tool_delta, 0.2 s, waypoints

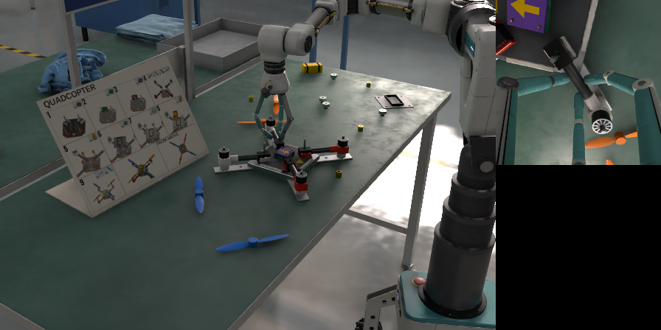R 80 778 1574, 4 100 1, -63 1 77, 23, tips 0 -20 199, 13 7 197, -16 11 199. Base. Camera 817, 0 49 87, 100 0 0

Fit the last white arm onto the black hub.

R500500502500500500485t500502499i491495496m505501499 B500500500
